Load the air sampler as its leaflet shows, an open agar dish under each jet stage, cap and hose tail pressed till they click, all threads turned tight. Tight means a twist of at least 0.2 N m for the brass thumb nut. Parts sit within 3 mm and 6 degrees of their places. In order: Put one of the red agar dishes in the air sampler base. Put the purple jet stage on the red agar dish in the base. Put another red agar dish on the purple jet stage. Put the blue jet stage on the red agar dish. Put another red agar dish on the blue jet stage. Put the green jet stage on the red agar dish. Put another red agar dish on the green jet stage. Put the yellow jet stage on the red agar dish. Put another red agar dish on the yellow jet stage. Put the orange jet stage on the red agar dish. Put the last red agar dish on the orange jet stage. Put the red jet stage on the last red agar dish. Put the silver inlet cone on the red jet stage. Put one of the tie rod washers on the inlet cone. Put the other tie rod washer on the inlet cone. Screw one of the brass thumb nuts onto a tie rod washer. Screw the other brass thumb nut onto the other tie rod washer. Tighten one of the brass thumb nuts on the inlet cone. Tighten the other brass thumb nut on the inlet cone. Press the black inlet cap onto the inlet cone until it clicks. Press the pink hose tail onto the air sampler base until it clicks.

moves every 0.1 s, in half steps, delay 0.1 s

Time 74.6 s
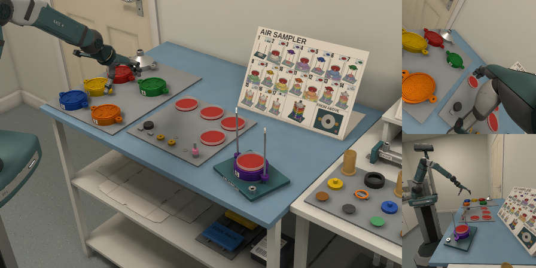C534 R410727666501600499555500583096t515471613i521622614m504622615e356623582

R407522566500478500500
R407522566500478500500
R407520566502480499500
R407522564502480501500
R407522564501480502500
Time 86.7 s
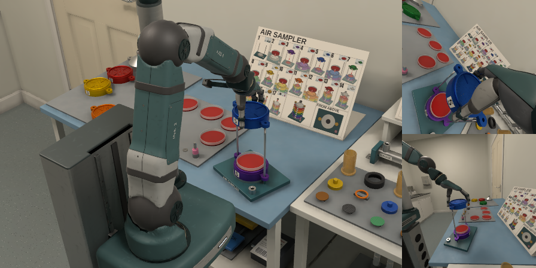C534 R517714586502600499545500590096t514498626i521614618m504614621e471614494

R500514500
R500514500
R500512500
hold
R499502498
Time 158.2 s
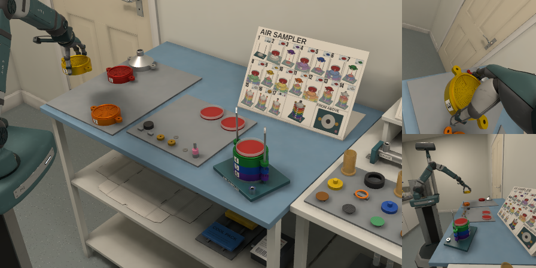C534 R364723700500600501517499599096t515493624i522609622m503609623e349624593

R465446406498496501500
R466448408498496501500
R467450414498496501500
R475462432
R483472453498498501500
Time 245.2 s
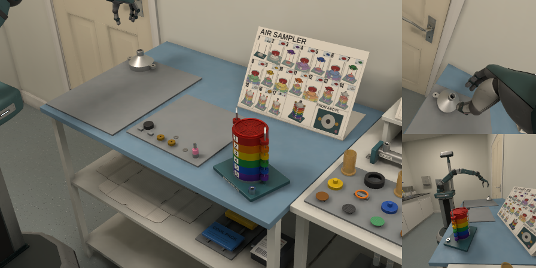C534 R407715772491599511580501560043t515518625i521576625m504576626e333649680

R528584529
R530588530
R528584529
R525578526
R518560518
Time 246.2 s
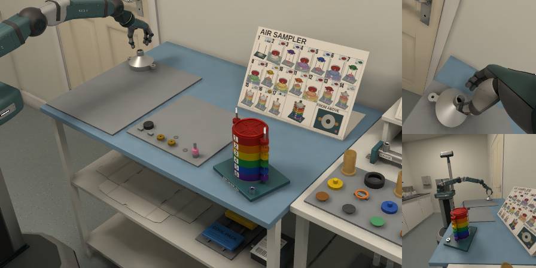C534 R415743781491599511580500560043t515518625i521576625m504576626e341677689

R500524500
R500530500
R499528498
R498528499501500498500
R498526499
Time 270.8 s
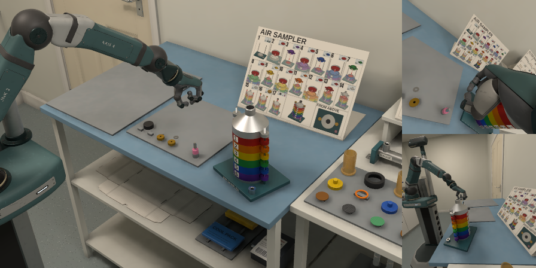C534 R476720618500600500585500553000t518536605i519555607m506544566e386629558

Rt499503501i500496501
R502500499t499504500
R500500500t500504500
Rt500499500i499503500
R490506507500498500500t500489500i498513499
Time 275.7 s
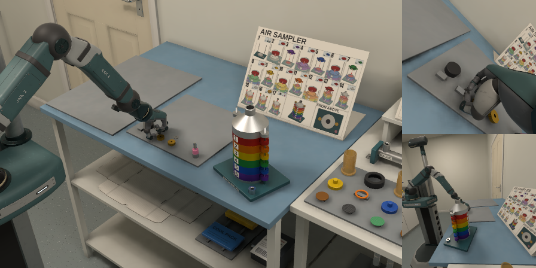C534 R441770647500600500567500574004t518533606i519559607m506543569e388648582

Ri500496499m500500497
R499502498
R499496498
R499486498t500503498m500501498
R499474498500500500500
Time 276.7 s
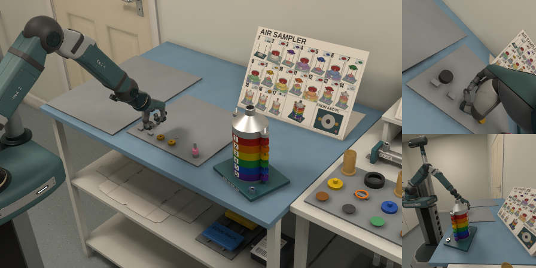C534 R441755646501600500567499575004t518533606i518559608m506544566e383638576

R526400482500506500500
R544410472498510501500
R559422461498512501500
R568432454500514500500
R573436451500516500500
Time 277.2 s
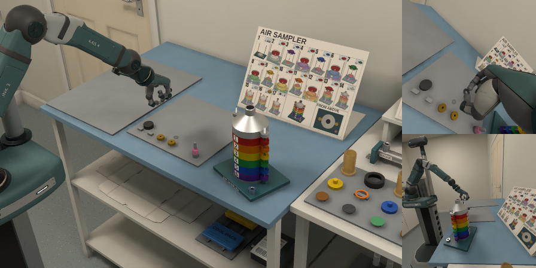C534 R451731640501600500572500569004t518533606i519559608m506544567e380629566

R575436450500516500500
R575436450500516500500
R575436450500514500500
R575436450500514500500
R576436447500514500500
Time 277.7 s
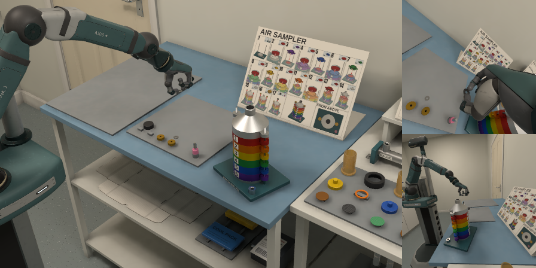C534 R470715628500600500581500559004t518533606i519559608m506544567e383628559

R578442447500514500500
R579450444500514500500
R585462443500514500500
R588472440500516500500
R590490439500516500500
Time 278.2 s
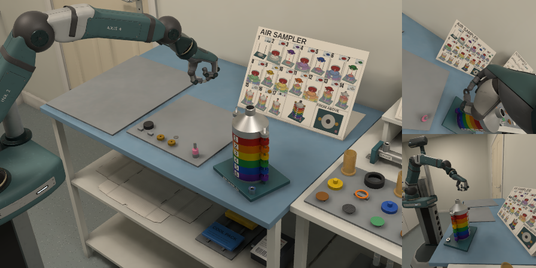C534 R491702614500600500588500547004t518533607i519559608m506544567e392632556

R586508440499514498500
R573536451499510498500
R553558463499508498500
R531560478
R512548490
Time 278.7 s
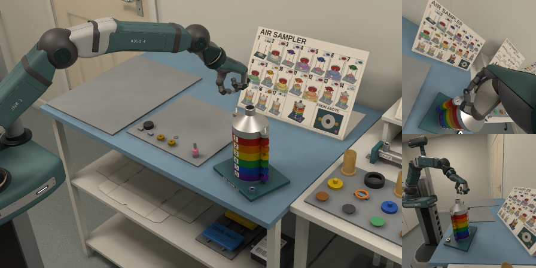C534 R509709602500600500593500538004t517533606i519559608m506544567e403643555

R501526496
hold
hold
hold
R500500500
R499504498502502499500
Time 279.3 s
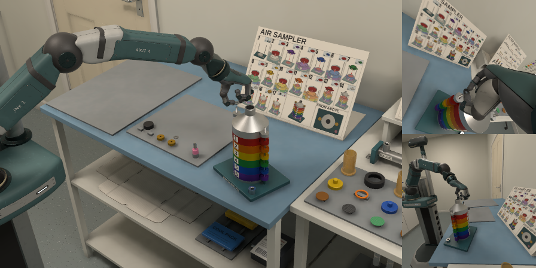C534 R510714601500600499593500538004t517533607i519559608m506544567e404644555

R499508498
R499510498501502502500
R499512498
R499512498
R499512498
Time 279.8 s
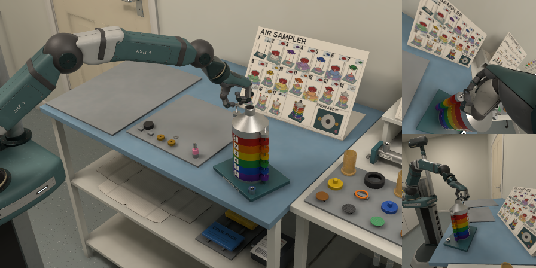C534 R510716601500600500593500536004t517533607i519559608m506544567e404644555

R498510501
R500510500
R500510500
R500512500
R500512500
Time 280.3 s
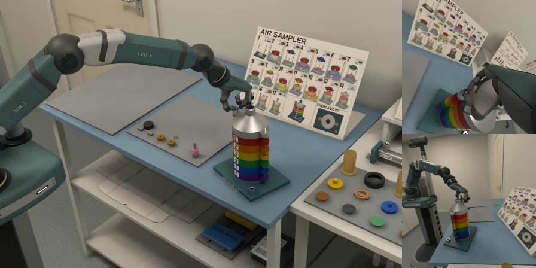C534 R510719601500600500593500537004t517533607i519559608m506544567e405645555

R500510500
R500506500
hold
hold
hold
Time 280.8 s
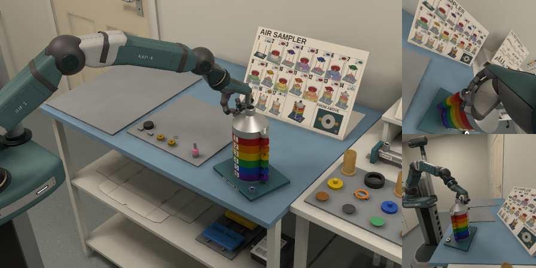C534 R510721601500600500593500537004t517533607i519559608m506544567e405645555

Rt500501500i500499500
Rt500499500i500501500
Rt500496501i500503500
Rt500495500i500505500
Rt500497500i499505500m500499503
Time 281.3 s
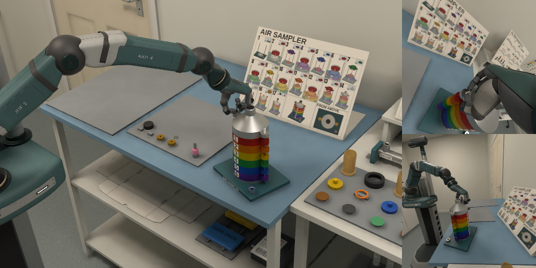C534 R510721601500600500593500537007t517530607i519561608m506544567e405645555

Rm500499505
Ri499502500m500499505
R499496498m500500504
R499476498
R498452501
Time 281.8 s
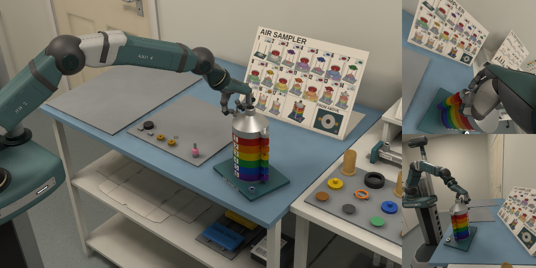C534 R510721601500600500593500537011t517528607i517566608m506543573e405645555

R490424507500498500500
R477410515500496500500
R454422535500492500500
R431450555500488500500
R418484567500484500500
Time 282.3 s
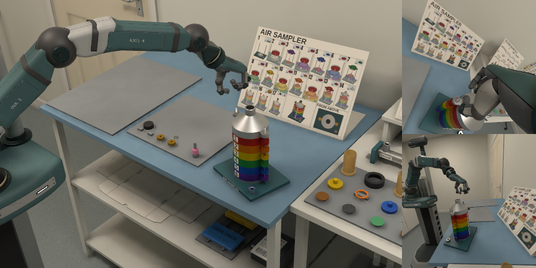C534 R503702606500600500591500540011t517528607i517566608m506543574e396636555

R415508570500484500500
R419534569500484500500
R422554566500484500500
R428570560501486502500
R433576556501488502500
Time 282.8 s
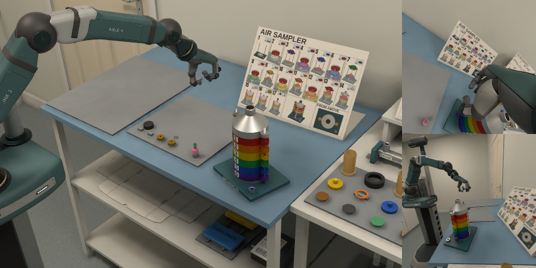C534 R482709623501600500585499553011t517528607i517566608m506543574e388631560

R435580553500486500500
R435582553500486500500
R436582551500486500500
R440584550500488500500
R446590544500490500500
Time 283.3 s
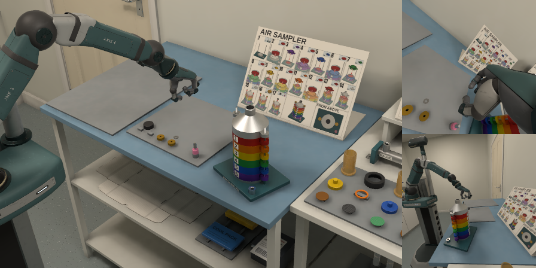C534 R466730636500600500578500563011t517528607i517566608m506543574e387634568

R457598536500492500500
R472604523500494500500
R487600512
R495580504
R496556501
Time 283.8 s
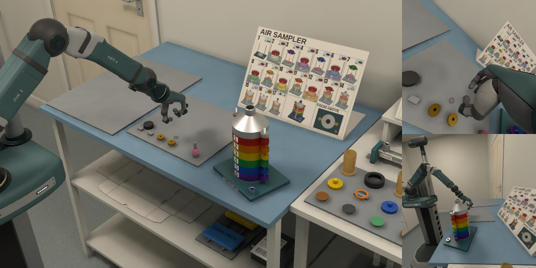C534 R458756643500600500574500567011t517528607i517566608m506543574e392645576

R498528501
hold
hold
hold
R499512498
R499526498
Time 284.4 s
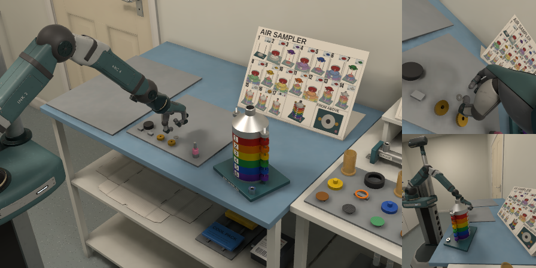C534 R458761643500600500574500567011t517528607i517566608m506543574e393648578

R499532498
R499532498
R498528499
R500524500
R500514500
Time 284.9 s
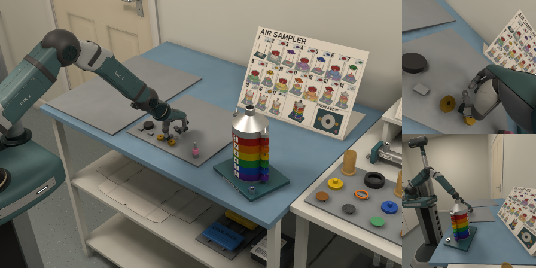C534 R458769642500600500574500567011t517528607i517566608m506543574e395653580

hold
Rt500505500i500495501
Ri500495500
hold
Ri500495500
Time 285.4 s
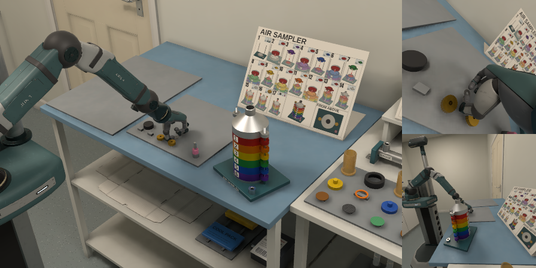C534 R458770643500600501574499567005t517532607i518562608m506543574e395653580

Rt500501500
Rt500499500i500500501
Rt500500499i500499499
Rt501501498i501498498m500500497
Rt501503498i501495498
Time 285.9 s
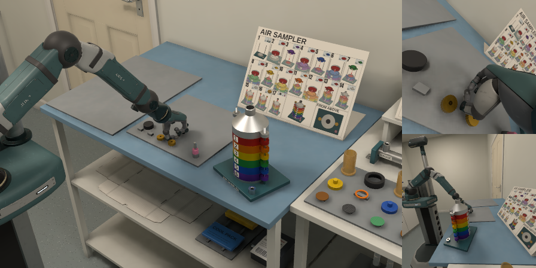C534 R458770643500600501574500567004t517532606i518560607m506543573e395653580

Rm500500497
Rt500503499i500496499m500500497
Rm500500497
Rm500500497
Rm500500497
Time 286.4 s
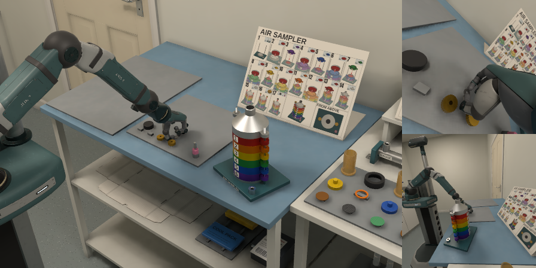C534 R458770643500600501574499567004t518533606i518560607m507544568e395653580

R499494498
R499484498m500501498
R500470500
R498460501
R500436500t500502499i501497499
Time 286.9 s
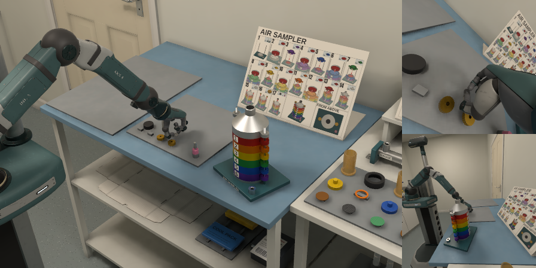C534 R458765642500600500574500567005t518533606i518560608m507545565e394650578

R499414498t499501499m500500501
R502396493
R504394484498502501500m500499502
R512398465498506501500
R519406446500510500500
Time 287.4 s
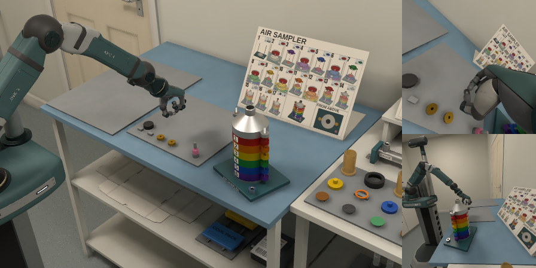C534 R459740639500600500575500566004t517533606i519560608m507544567e386636570

R523416430500512500500
R524424422500514500500t500502499
R527428418498514501500
R529428416498514501500i500496498m500501499
R528428414498516501500t500504498i500495498
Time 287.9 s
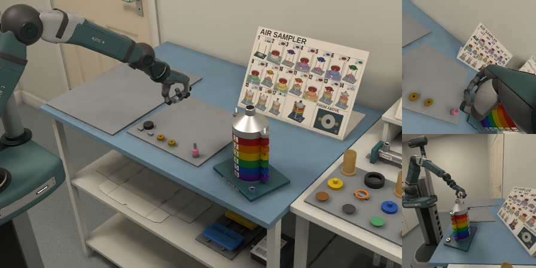C534 R465720619500600500582500557004t517533607i519560608m507544567e380624556

R527428417500516500500m500501498
R525430419500516500500
R525436423498514501500
R521450439498512501500
R516466457500508500500
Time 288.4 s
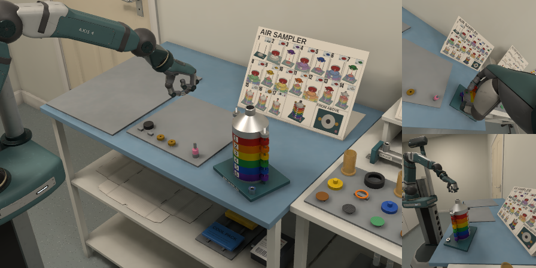C534 R471703600500600500589500545005t517533607i518560608m507545565e374619546

R509482476
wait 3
R499500498
R499500498500500500500
R499500498
R499500498
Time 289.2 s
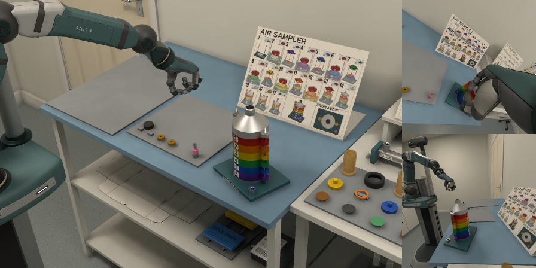C534 R472701597500600500590500544005t517533607i518560608m507545565e373618545

hold
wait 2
B503500503
B511500512
B524501525
B537501536
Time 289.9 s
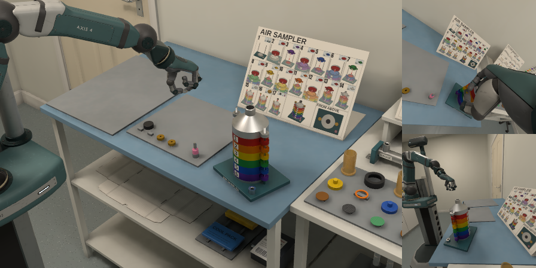C534 R473700600501600500588500547005t517533607i518560608m507545565e376618544

R504502499 B548502544
B556502553
R499500502 B563503563
B566504568
B567504570
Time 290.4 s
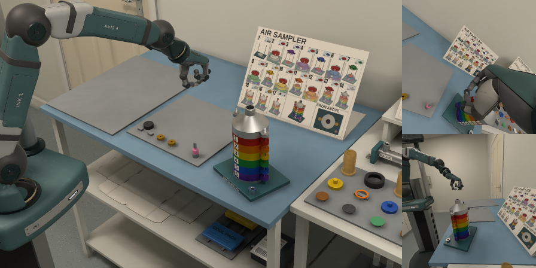C534 R481701611500600500576500565005t517533607i518559608m507545565e398618536

B564504566
B559503561
B552503554
B543502544
B532501533
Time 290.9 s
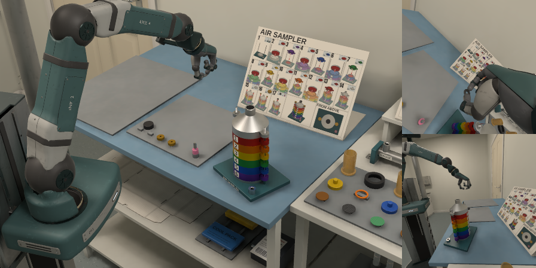C534 R487701624500600500561500579005t517533607i518559608m507545565e421618533

R500498500 B519501519
hold
R498500499t500503499i501495497m500500499
R498500499
hold
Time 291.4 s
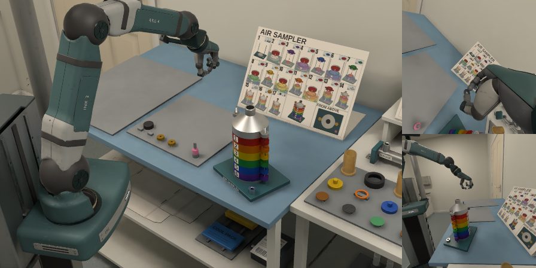C534 R488701626500600500559500581005t517532607i518559608m507545565e425618533

hold
hold
hold
hold
hold
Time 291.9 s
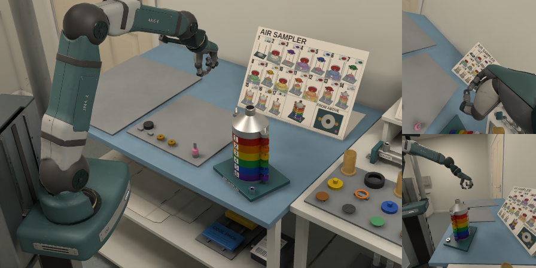C534 R488701626500600500558500581005t517532607i518559607m507545564e425618533

R512498484500504500500
R526498463500510500500
R545498440500514500500
R556498424500518500500
R564500416500520500500
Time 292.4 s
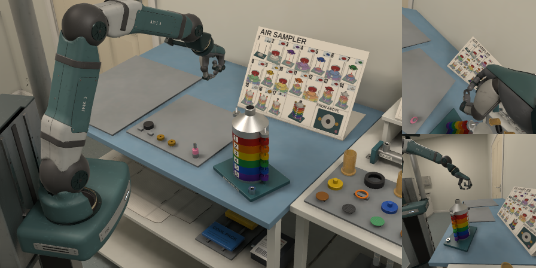C534 R496700616500600500566500575005t517532607i518559607m507545564e426617529

R565500413500522500500
R567500411498522501500
R569500410498522501500
R568500408500522500500
R568500408500522500500
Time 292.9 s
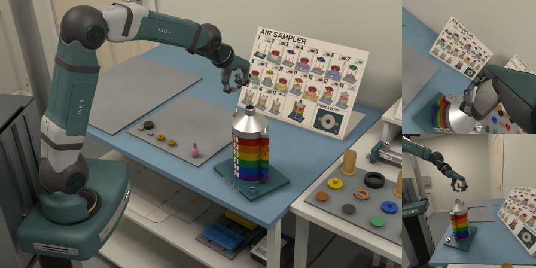C534 R512700593500600500579500561005t517532607i518559607m507545564e427615522

R568504408500522500500
R565514413500520500500
R555538427498516499500
R539560444498512499500
R524560468500508500500
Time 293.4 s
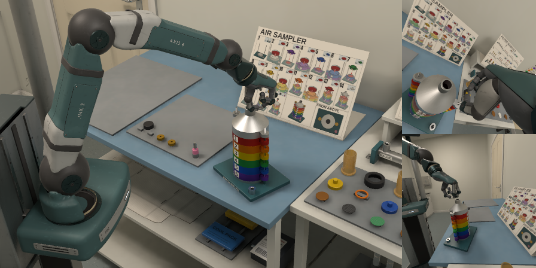C534 R527708574500600500588500547005t517532607i518559607m507545564e433617520

R510548484
R503526495
R501508498t500504497i500496499
hold
hold
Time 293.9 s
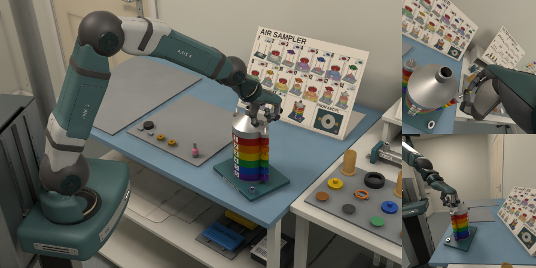C534 R528714573500600500589500546005t517533607i518559608m507545564e436618521

hold
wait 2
R499500502t500503499
Rt500502499i501497498m500500501
Rm500499502
Rm500499503
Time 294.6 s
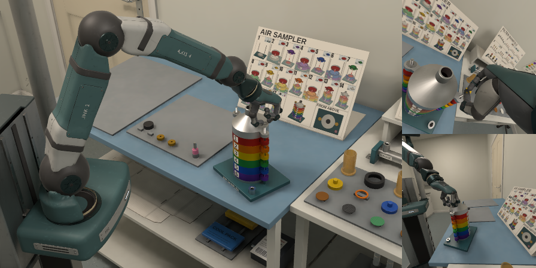C534 R528714573500600500589500546004t517533607i518559608m507545565e436618521

hold
R499502498
R501506498
R501510498
R502512499
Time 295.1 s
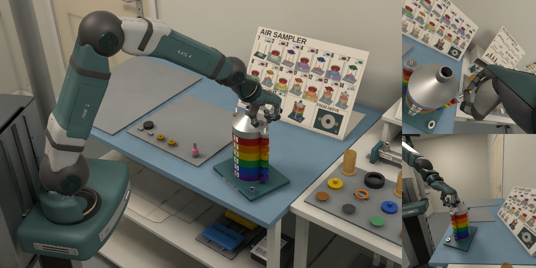C534 R528715573500600500589500546004t517533607i519559608m507544567e436618521

R502512499499498498500
R499512498
R499510498500500500500
R500510500
R500512500
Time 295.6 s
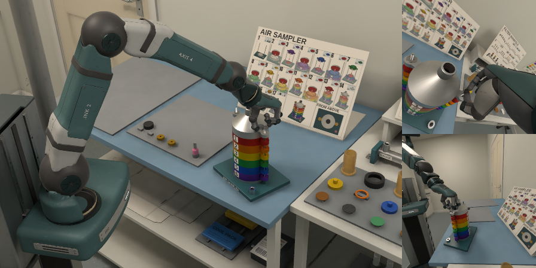C534 R528718572500600500589500546004t517533607i519559608m507544567e438619522

R500512500
R500510500
R500510500
R500510500
hold
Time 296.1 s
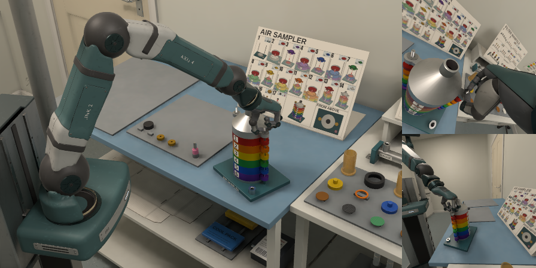C534 R528721572500600500589500546004t517533607i519559608m507544567e439620522

hold
hold
Rt500501499i500498499
Rt500501500i500499500
Rt500498500i500502500
Rt500495501i500505500
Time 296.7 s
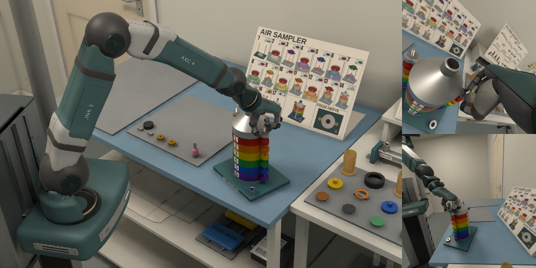C534 R528721573500600500589500546004t518532607i518559608m507544567e439620522

Rt500494501
Rt500497500i499505500m500500503
Rt500500499m500500505
Rm500500505
R500488500m500500504
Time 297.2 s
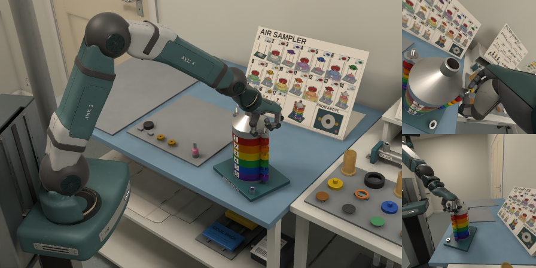C534 R528721573500600500589500546012t518528607i518566608m507544571e439620522

R500468500
R495442504500498500500
R485420511500496500500
R466418525500492500500t499493501i499506499
R444432544500486500500
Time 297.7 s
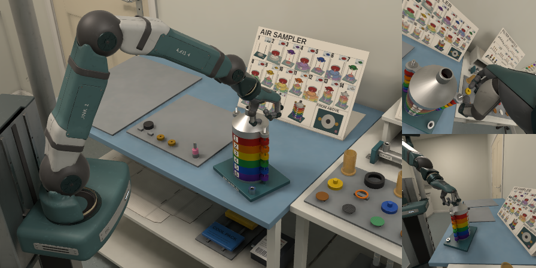C534 R526708574501600500588500548012t517528607i517566608m507543574e431616519

R428458558500482500500t499494500
R420480566501480502500
R415494570501478502500
R415500570501478502500
R413502571501478502500
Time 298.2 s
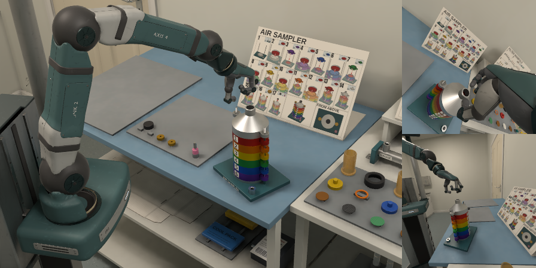C534 R507700589501600500578500562022t516521607i517572607m507543574e422613519

R411502571501476502500
R411506571500476500500
R413516571500476500500
R418532567501478502500
R423550563501480502500
